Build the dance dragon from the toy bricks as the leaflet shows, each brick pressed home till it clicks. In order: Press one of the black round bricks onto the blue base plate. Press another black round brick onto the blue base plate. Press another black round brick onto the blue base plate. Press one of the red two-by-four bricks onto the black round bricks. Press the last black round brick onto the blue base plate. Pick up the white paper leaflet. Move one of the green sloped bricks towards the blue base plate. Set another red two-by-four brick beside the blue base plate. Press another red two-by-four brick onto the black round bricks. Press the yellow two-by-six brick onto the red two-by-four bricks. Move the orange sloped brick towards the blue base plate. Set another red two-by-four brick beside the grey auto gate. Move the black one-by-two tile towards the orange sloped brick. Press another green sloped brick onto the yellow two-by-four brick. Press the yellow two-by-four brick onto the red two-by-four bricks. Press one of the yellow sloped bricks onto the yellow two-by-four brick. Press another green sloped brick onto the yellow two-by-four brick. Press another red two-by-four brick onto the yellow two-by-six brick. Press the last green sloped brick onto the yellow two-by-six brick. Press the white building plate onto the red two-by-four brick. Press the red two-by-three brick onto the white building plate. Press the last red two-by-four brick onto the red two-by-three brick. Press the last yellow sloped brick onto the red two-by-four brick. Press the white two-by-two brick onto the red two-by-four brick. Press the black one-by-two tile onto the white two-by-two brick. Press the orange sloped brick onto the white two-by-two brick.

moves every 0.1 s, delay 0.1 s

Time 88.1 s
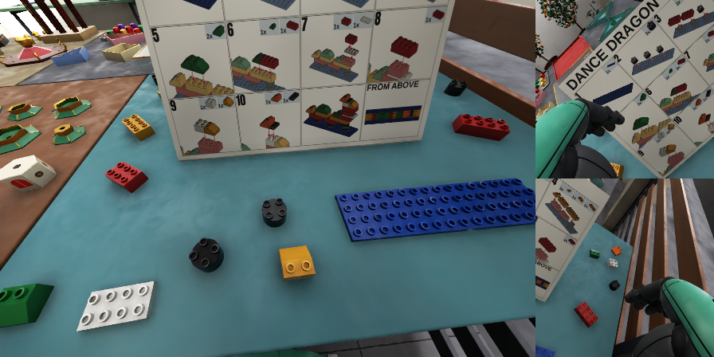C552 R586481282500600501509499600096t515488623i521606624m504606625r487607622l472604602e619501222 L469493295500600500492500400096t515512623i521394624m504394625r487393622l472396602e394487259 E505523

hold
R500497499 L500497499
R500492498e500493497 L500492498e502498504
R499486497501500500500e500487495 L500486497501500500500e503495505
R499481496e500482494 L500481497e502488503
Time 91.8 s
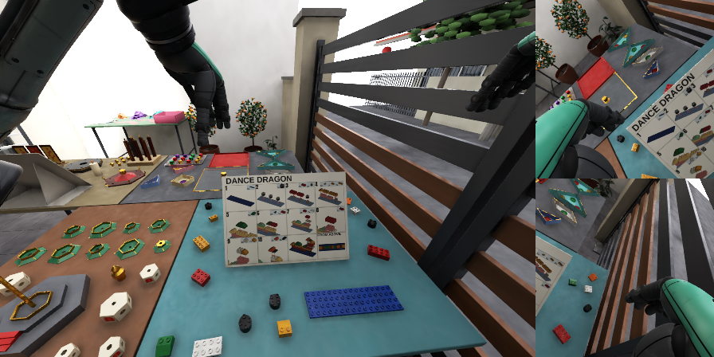C530 R590507318500600501510499600096t515488623i521606624m504606625r487607622l472604602e618523247 L473518333500600500491500400096t515512623i521394624m504394625r487393622l472396602e406522291 E505523

E496542
E493569
E492581
E493569
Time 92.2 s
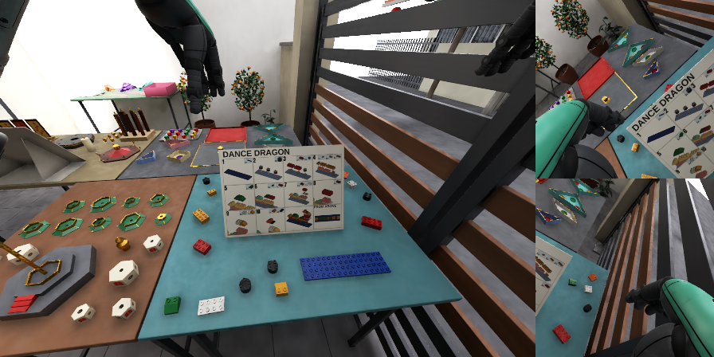C545 R588501323500600501507499600096t515488623i521606624m504606625r487607622l472604602e617517254 L471512335500600500493500400096t515512623i521394624m504394625r487393622l472396602e405516292 E504538

hold
hold
hold
hold
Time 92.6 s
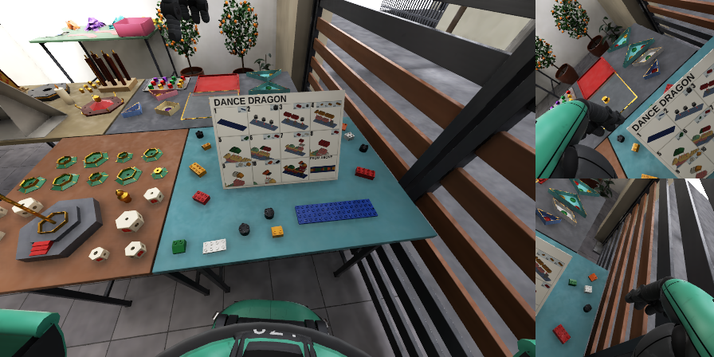C551 R587499326500600501506499600096t515488623i521606624m504606625r487607622l472604602e617515257 L469510337500600500495500400096t515512623i521394624m504394625r487393622l472396602e404514292 E503544

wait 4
Li501500500r500507501l500501501
Li502500500m501500500r500533498l501518507
Lm502500500r502561474l505549500
Li502500500r502554453l507562474
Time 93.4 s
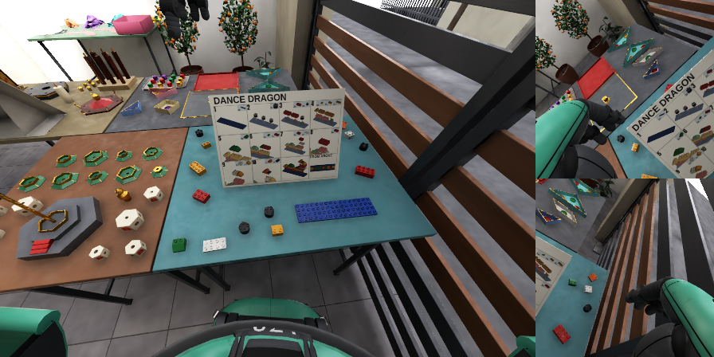C551 R587499326500600501506499600096t515488623i521606624m504606625r487607622l472604602e617515257 L469510337500600500495500400096t515512623i523395624m505394625r486432617l473419609e404514292 E503544

Lr504529453l505542454
Ll503514460
Ll500499483
Lr500500495l501500495
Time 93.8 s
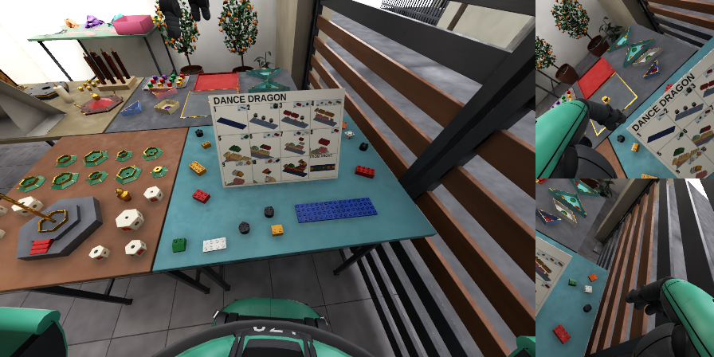C551 R587499326500600501506499600096t515488623i521606624m504606625r487607622l472604602e617515257 L469510337500600500495500400096t515512623i524395624m506394625r490461570l478461562e404514292 E503544

Lr500499496l501500497
Ri501500500r500494501l500499500 Ll501500498
Ri502500500m501500500r500467498l502482507
Rm502500500r502439474l505451500
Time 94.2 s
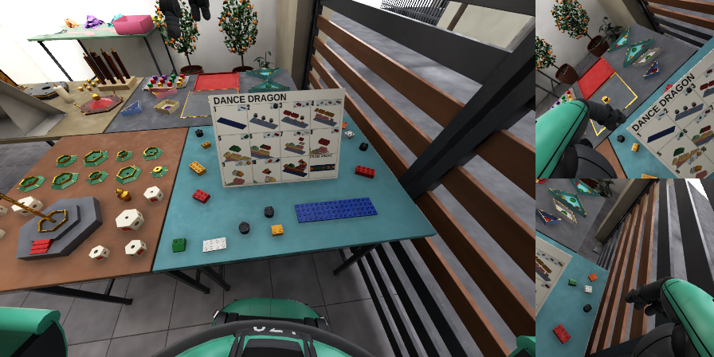C551 R587499326500600501506499600096t515488623i522605624m504606625r487594623l472599605e617515257 L469510337500600500495500400096t515512623i524395624m506394625r490460566l479461560e404514292 E503544

Ri502500500m502500500r502446453l507438474
Rr504471452l505458454
Rr502494474l503487462
Rr500499492l501500483
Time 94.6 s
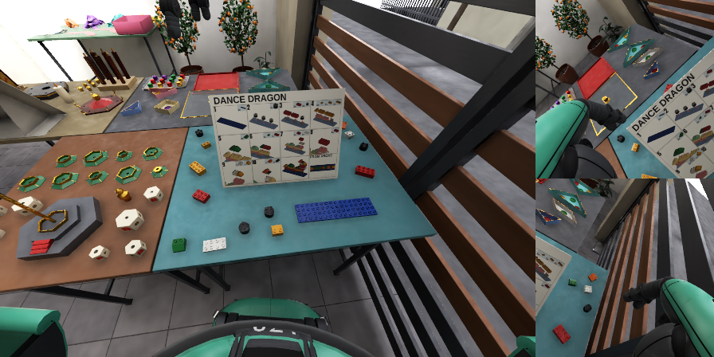C551 R587499326500600501506499600096t515488623i524605624m506606625r490540571l478539566e617515257 L469510337500600500495500400096t515512623i524395624m506394625r490460566l479461560e404514292 E503544

Rr500500495l501500494
R494504501498501504500t500505501i500492501m500495500l500500496 L496504503500499500500t500495501i500508501m500505500e494499496
R483514503494503512500t500510501i500486501m500489500e501501499 L487512509500497500500t500490501i500514501m500511500e484498490
R470525505489505521500t500511501i500486500m500488500l500500499e501504501 L476522517500495500500t500489501i500514500m500512500e475500484
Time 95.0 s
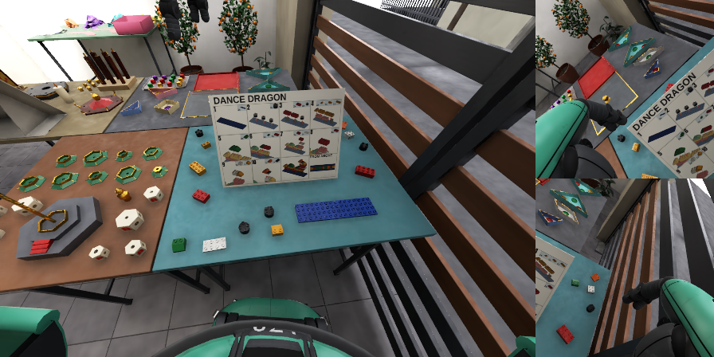C551 R583501327493600498508503600091t515493624i524597626m506601625r490540567l478539560e617515257 L467512338500600500496500400091t515507624i524403626m506399625r490460566l479461560e401513291 E503544

R459532505483508529500t500513500i500489500m500488500 L465530524500493500500t500487500i500511500m500512500e474507481
R453534503478510534500t500512500i500495500m500488500 L459537528500491500500t500488500i500505500m500512500
R452531501475511535500t500502500m500499500 L457540530501491500500t500498500m500501500
R453525498473512535500t500511500i499492500m500495500r500501498l500500499 L457540530501491500500t500489500i499508500m500505500r500500498l500500498
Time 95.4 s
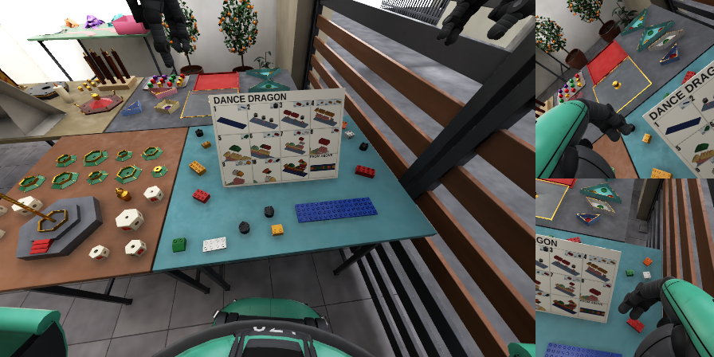C551 R564513327449583475512535593066t515506624i524587625m506587625r490540566l479539560e617520259 L452526349500600500508500400066t515494624i524413625m506413625r490460566l479461560e391519283 E503544

R455520495472512534500t500503500i500497500r500501500l501500500 L457540530501490500500t500497500i500503500r500500499l500500499
R456514494470512532500t500510500i500497500m500494499r500500499l500500499 L457540530500490500500t500490500i500503500m500506499r500500499l500500499
R459509495468512531500t500499500i500502500m500498500r500500501l500500501 L457540530500491500500t500501500i500498500m500501500r500500501l500500501
R461504498467512530500t500498500 L456540530501491500500
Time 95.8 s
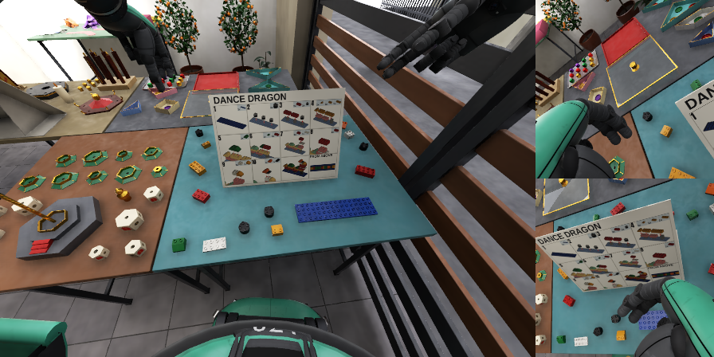C551 R544518325415536462500573569055t515513625i524583625m506583625r490540565l479539559e616528261 L434543362500600499521499402055t515487625i524417625m506417625r490460565l479461559e386526279 E503544

R463499499467511530500 L457540530501490500500
R465495501467510529500 L458540529501490500500t500502500
R468491503466510529500 L459539529501491500500
R472487507466510530500 L460537528501492500500
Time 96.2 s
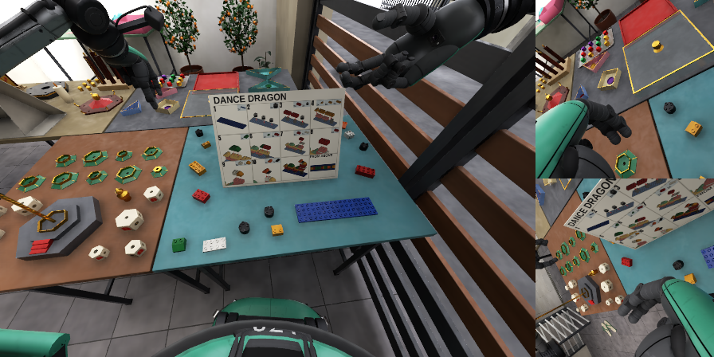C551 R529514326406481471473591531059t515510624i523584625m506584625r490540566l479539560e615535262 L416560374500600500534499406059t515490625i523416625m506416625r490460566l479461560e385531278 E503544

R476484510467510530500 L461536527501492500500
R482482515467510529500e499515497 L463536527501491500500
R487482518466511529500e499512497 L464536526501491500500
R492483522466511529500 L466535525501492501500
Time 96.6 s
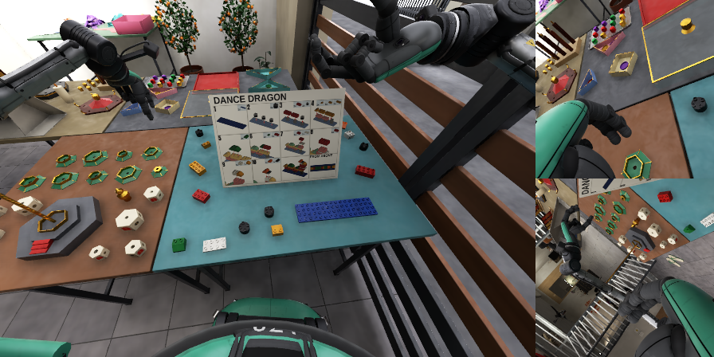C551 R521505333422438504438578496059t515510624i523584625m506584625r490540566l479539560e615542261 L400575385500600499545499410059t515490625i523416625m506416625r490460566l479461560e389536281 E503544

R497485526466512528500 L467535524501493501500
R502489529465512527500 L473531521501494500500
R507494530464512525500 L481526515501495500500
R512499530463512524500 L490518508
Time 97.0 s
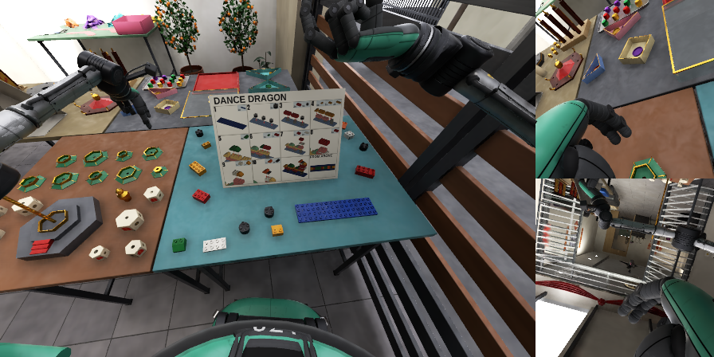C551 R523500346454426549412541478059t515510624i523584625m506584625r490540566l479539560e613548261 L389589393500600499552499415059t515490625i523416625m506416625r490460566l479461560e396539287 E503544

R514505528463512523500 L496508503
R515512526462512523500 L500501501
R516518523461511522500
R516524520461510521500
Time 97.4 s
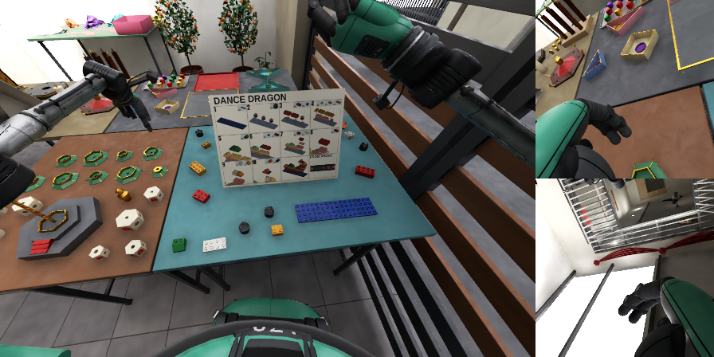C551 R530505359485455588402498482059t515510624i523584625m506584625r490540566l479539560e613551260 L388591395500600500553500415059t515490625i523416625m506416625r490460566l479461560e397540288 E503544

R516529515460509520500
R514533509460509519500e501502498
R512536502460509519500e501502498
R509539495460508518500e501500498
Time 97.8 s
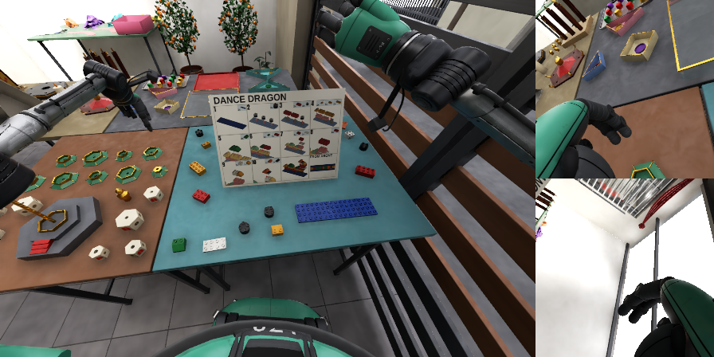C551 R537521364503508600406466505059t515510624i523584625m506584625r490540566l479539560e613552258 L388591395500600500553500415059t515490625i523416625m506416625r490460566l479461560e397540288 E503544

R508539488459509517500
R507539481459509516500
R506538474459510515500
R505537467458510514500
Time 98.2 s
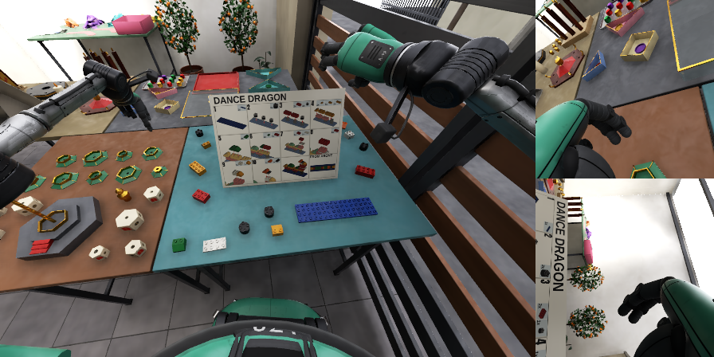C551 R540540357505563578419457540059t515510624i523584625m506584625r490540566l479539560e614550257 L388591395500600500553500415059t515490625i523416625m506416625r490460566l479461560e397540288 E503544

R504535459458511512500
R504530453458512510500
R505525449459512507500
R506519451464510504500
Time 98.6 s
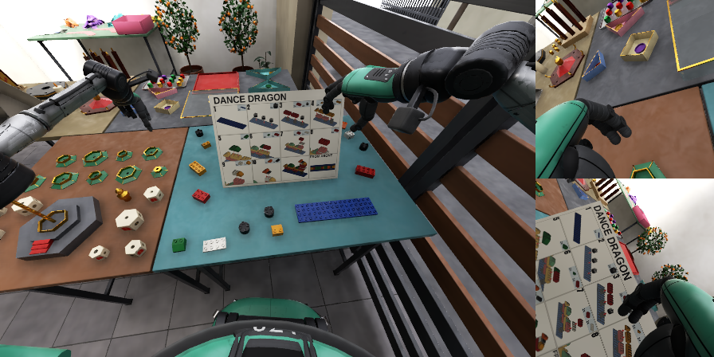C551 R541554336501596529434479572059t515510624i523584625m506584625r490540566l479539560e616547256 L388591395500600500553500415059t515490625i523416625m506416625r490460566l479461560e397540288 E503544

R505513459472508502500
R504507473481506500500
R503502487
hold
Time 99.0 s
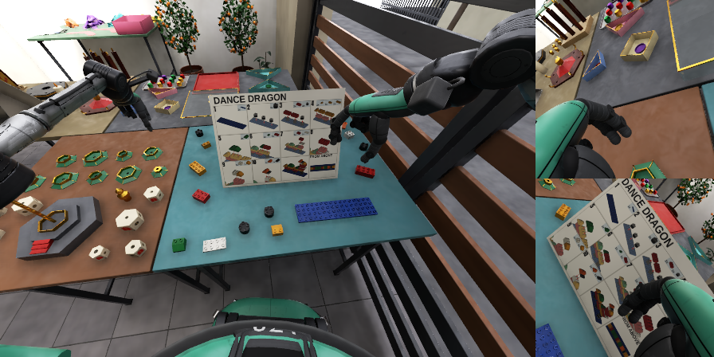C551 R542559323500600500441500581059t515510624i523584625m506584625r490540566l479539560e617546255 L388591395500600500553500415059t515490625i523416625m506416625r490460566l479461560e397540288 E503544

hold
hold
hold
R489510499500497500500e498502503
R478522498500495500500
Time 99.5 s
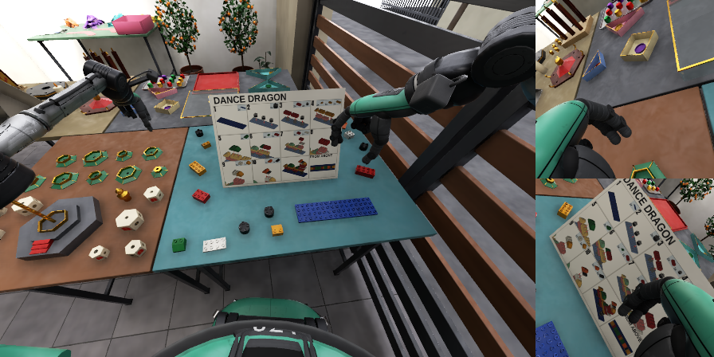C551 R541560323500600500440500580059t515510624i523584625m506584625r490540566l479539560e616546256 L388591395500600500553500415059t515490625i523416625m506416625r490460566l479461560e397540288 E503544

R467534497500492500500
R459542496500490501500
R455546495500489501500
R454547494500489500500
